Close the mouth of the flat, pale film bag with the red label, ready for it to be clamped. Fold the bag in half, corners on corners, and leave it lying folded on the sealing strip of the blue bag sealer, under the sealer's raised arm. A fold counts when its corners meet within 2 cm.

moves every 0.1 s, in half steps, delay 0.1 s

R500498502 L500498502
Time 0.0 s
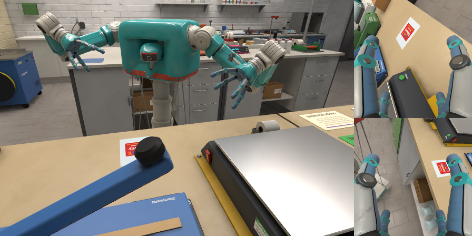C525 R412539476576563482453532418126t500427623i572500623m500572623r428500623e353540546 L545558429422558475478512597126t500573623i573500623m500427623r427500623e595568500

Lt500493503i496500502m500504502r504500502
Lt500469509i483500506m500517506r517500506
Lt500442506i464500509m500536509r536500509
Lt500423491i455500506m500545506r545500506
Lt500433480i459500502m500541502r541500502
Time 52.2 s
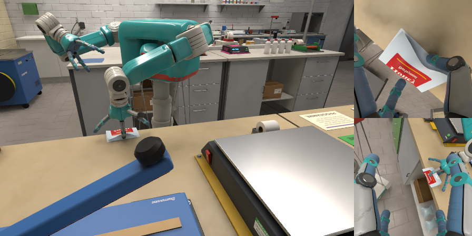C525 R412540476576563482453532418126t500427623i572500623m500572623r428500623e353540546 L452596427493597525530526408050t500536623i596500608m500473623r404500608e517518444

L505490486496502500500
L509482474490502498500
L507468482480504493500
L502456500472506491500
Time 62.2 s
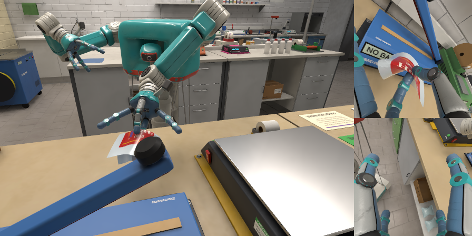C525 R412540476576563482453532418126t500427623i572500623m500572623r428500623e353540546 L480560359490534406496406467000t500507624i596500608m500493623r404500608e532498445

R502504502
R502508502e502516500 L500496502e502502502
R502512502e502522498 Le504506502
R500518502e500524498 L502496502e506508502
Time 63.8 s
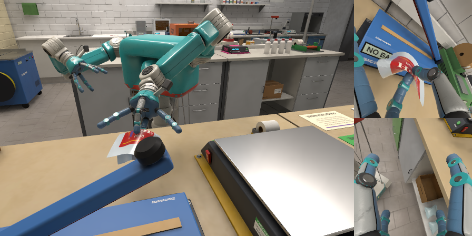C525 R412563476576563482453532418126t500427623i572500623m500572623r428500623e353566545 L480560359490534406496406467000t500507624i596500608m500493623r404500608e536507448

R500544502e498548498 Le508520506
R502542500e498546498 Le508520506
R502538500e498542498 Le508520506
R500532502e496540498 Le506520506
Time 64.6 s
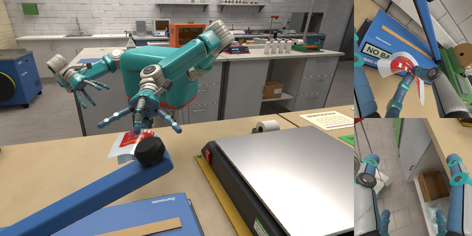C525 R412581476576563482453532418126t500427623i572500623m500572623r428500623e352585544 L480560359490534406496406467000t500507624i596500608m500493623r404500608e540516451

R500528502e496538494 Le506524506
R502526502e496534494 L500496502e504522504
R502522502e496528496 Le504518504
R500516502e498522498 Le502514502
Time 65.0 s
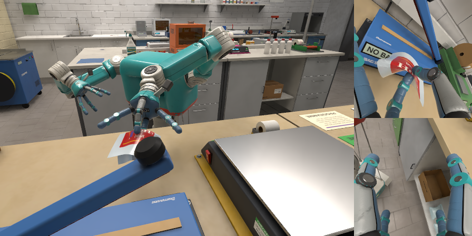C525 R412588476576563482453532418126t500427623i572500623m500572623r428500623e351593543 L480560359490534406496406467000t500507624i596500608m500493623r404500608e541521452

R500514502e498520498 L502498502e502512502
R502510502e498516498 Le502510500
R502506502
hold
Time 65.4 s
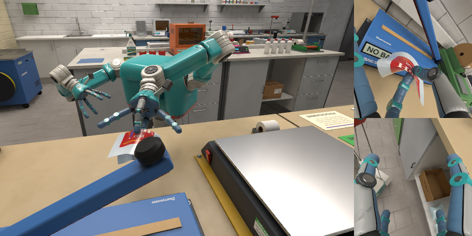C525 R412592476576563482453532418126t500427623i572500623m500572623r428500623e351597542 L480560360490534406496406467000t500507624i596500608m500493623r404500608e541524453

hold
hold
hold
hold
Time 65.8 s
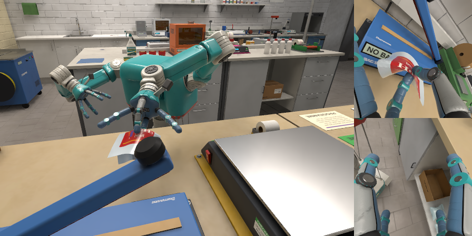C525 R412592476576563482453532418126t500427623i572500623m500572623r428500623e351597542 L480560360490533406496406467000t500507624i596500608m500493623r404500608e541524453

L502500496
L507504472498498500500e497526484
L514506447494494500500e493546472
R500498500 L521510433494492502500e485548469
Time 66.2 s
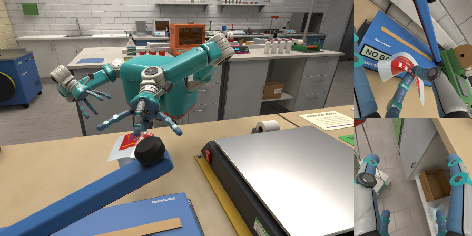C525 R412592476576563482453532418126t500427623i572500623m500572623r428500623e351597542 L481561355491532406497405468000t500507624i596500608m500493623r404500608e541526451

L519508433492494502500
L519506435492494500500
L517508435494494500500
L514508443494496502500
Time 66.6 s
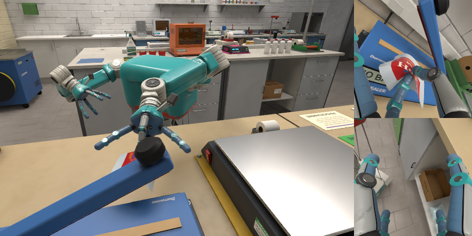C525 R412592476575563482453532418126t500427623i572500623m500572623r428500623e351597542 L485563340496528404499404472000t500507624i596500608m500493623r404500608e536535446

L514506453
L514504455496500500500
L514506455
L512508454498500500500
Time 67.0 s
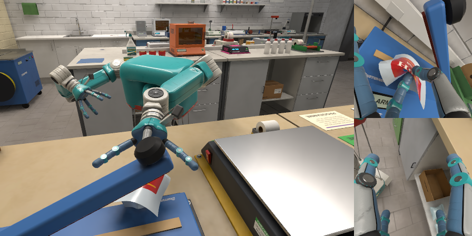C525 R412592476575563482453532418126t500427623i572500623m500572623r428500623e351597542 L488565329497525403499403475000t500507624i596500608m500493623r404500608e529542442

L512506456
L509510468500500500500
L507516482506500500500
L502518498510500500500
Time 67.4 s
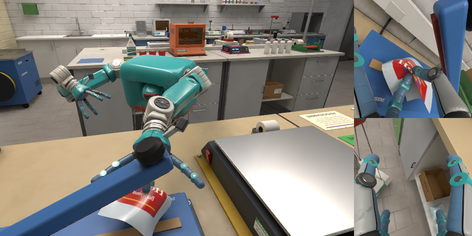C525 R412592476575563482453532418126t500427623i572500623m500572623r428500623e351598542 L490568321497526403499403474000t500507624i596500608m500493623r404500608e520552440

L498518510512500500500
L500516512512500498500
L500516512516500499500
L498516508518500499500
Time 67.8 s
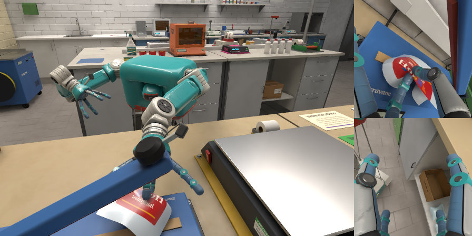C525 R412592476576563482453532418126t500427623i572500623m500572623r428500623e351598542 L490573322497534406499406466000t500507624i596500608m500493623r404500608e519555439

L498514508518500501500
L500510506512500500500
hold
hold
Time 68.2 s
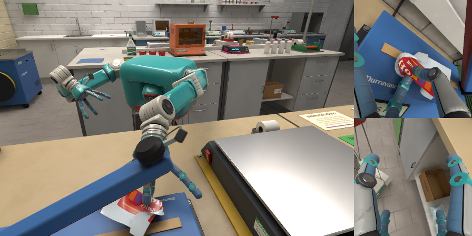C525 R412592476576563482453532418126t500427623i572500623m500572623r428500623e351598542 L490576323497544410499410456001t500507624i596500608m500493623r404500608e514558440

hold
hold
hold
hold
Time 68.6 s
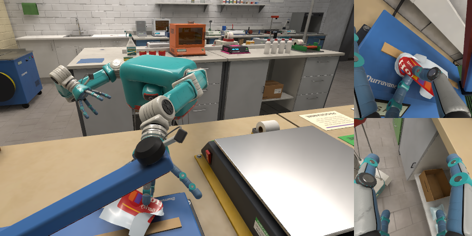C525 R412592476576563482453532418126t500427623i572500623m500572623r428500623e351598542 L490576323497544410499410456001t500507624i596500608m500493623r404500608e513558440

L502494502
hold
hold
hold
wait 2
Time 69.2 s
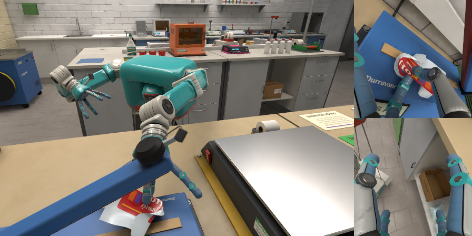C525 R412592476576563482453532418126t500427623i572500623m500572623r428500623e351598542 L490576323497544410499410456000t500507624i596500608m500493623r404500608e513558440

L498484502496500500500
L496472504492500500500
L496464506490500500500
L498464506490500502500
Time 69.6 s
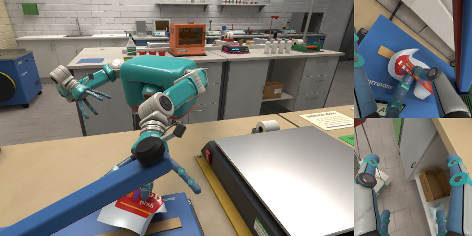C525 R412592476576563482453532418126t500427623i572500623m500572623r428500623e351598542 L489573323498541409499409459000t500507624i596500608m500493623r404500608e515556440

L498462508492500502500
L498460510
L498456512496500500500
L498460512496500500500
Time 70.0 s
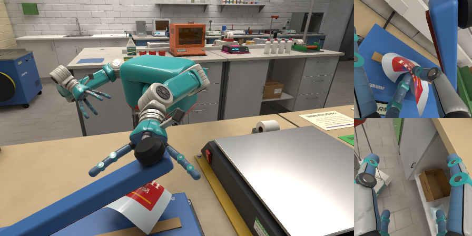C525 R412592476576563482453532418126t500427623i572500623m500572623r428500623e351598542 L488565325497536407499407464000t500507624i596500608m500493623r404500608e519550441

L502474508
hold
hold
hold
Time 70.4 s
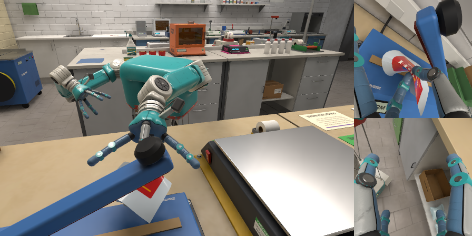C525 R412592476576563482453532418126t500427623i572500623m500572623r428500623e351598542 L488561326497535406499406465000t500507624i596500608m500493623r404500608e520547441

hold
hold
L500498502
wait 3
R487494481488494492500
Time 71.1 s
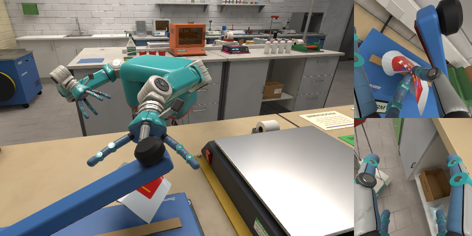C525 R412592476576563482453532418126t500427623i572500623m500572623r428500623e351598542 L488561326497535406499406465000t500507624i596500608m500493623r404500608e520547441

R474490461477488485500
R466490453473484483500
R468490455473484483500
R468490455473486483500
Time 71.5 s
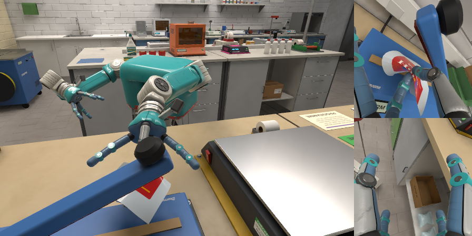C525 R406591468583551480464523409126t500427623i572500623m500572623r428500623e353600540 L488561326497535406499406465000t500507624i596500608m500493623r404500608e520547441

R470492457475486483500 L500496502
R483494473482492489500
hold
hold
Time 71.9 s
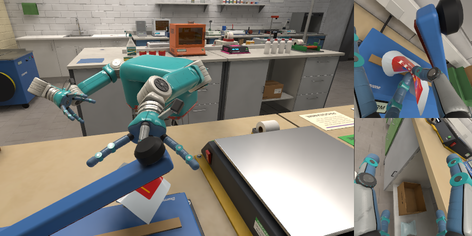C525 R402589460590539480473512404126t500427623i572500623m500572623r428500623e357600536 L488561325497535406499406465000t500507624i596500608m500493623r404500608e520547441

hold
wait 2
R500494502
hold
R502494502
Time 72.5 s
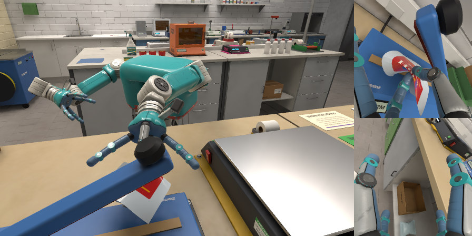C525 R402589460589540479473512404126t500427623i572500623m500572623r428500623e357600536 L488561326497535406499406465000t500507624i596500608m500493623r404500608e520547441

hold
hold
hold
L516498489492500500500
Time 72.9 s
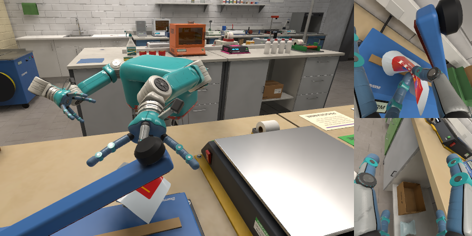C525 R402589460589540479473512404126t500427623i572500623m500572623r428500623e357600536 L488561326497535406499406465000t500507624i596500608m500493623r404500608e520547441

L531500475482500501500
L539504468480500501500
L533504471482500501500
R500498502 L521508485488500500500
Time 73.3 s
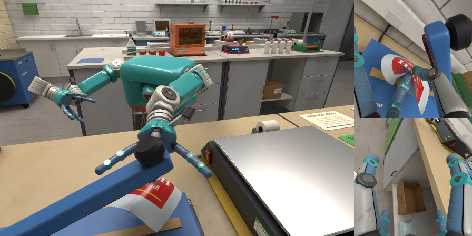C525 R402589460589540479473512404126t500427623i572500623m500572623r428500623e357600536 L494562320497524403500403476000t500507624i596500608m500493623r404500608e521550440

L508516498496500500500
L500516512504498500500
L489516520508496500500
L487514524508496500500e506476504
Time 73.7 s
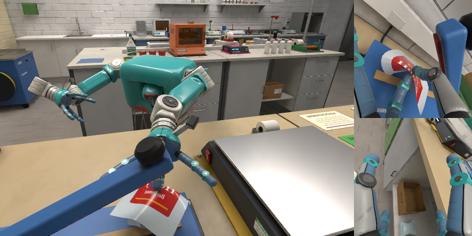C525 R402589460589540479473512404126t500427623i572500623m500572623r428500623e357600536 L495565320498523403500403477000t500507624i596500608m500493623r404500608e523552440

L487514526508496500500
L487512526508496500500
L485514525510496498500
L487514524510494498500
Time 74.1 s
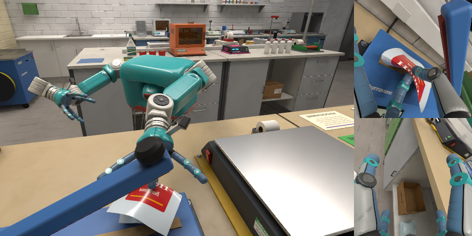C525 R402589460589540479473512404126t500427623i572500623m500572623r428500623e357600536 L492569325501529404501404471000t500507624i596500608m500493623r404500608e524548441

L489514524508494500500
L493514524508496500500
L495514522508496500500
L493514522510494500500
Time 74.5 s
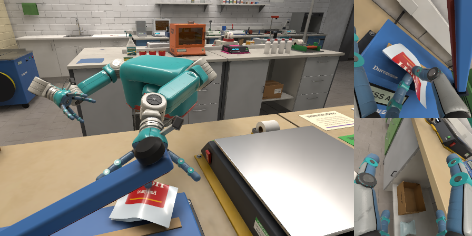C525 R402589460589540479473512404126t500427623i572500623m500572623r428500623e357600536 L490573330504535406501406465000t500507624i596500608m500493623r404500608e525545441

L493512520508494500500
L495506514
L502500506502500500500
hold
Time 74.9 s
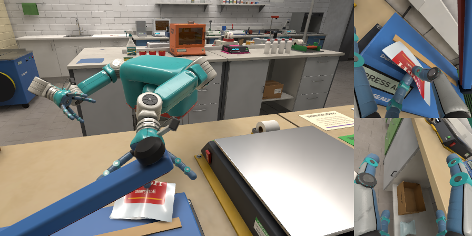C525 R402589460589540479473512404126t500427623i572500623m500572623r428500623e357600536 L489576333507539408503408461000t500507624i596500608m500493623r404500608e525544442

hold
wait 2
L500496500
L502498492
L505498484498500500500
